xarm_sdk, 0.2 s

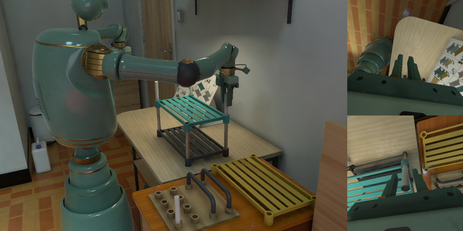R 560 -318 260, -2 0 -100, -8 -100 0, 38. L 342 398 311, 1 0 -100, 100 -8 1, 14. Base. Camera -236 -1413 714, 41 84 -35, 89 -46 -5
right.set_servo_cartesian([560.5, -317.9, 260.5, 179.9, 0.9, -4.6])
right.set_gripper_position(292)
left.set_servo_cartesian([342.3, 397.9, 310.6, 179.4, 0.2, 85.5])
left.set_gripper_position(105)
base.move(0.0, 0.0, 0.0)

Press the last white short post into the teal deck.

right.set_servo_cartesian([560.2, -318.5, 262.0, 179.9, 0.8, -4.7])
left.set_servo_cartesian([342.0, 397.8, 310.7, 179.4, 0.2, 85.5])
